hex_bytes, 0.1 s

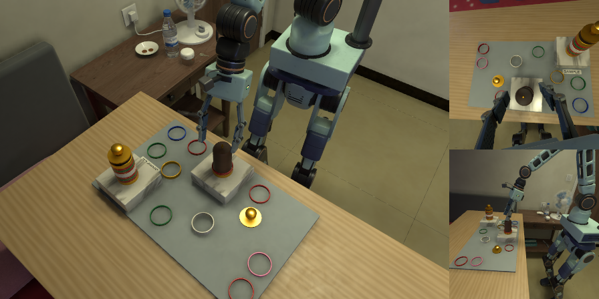R -14 638 544, -14 93 -33, -92 0 39, 76. Base. Camera 830, 0 78 63, 100 0 0

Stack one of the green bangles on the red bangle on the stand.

8C48798637E681A86473C800800800
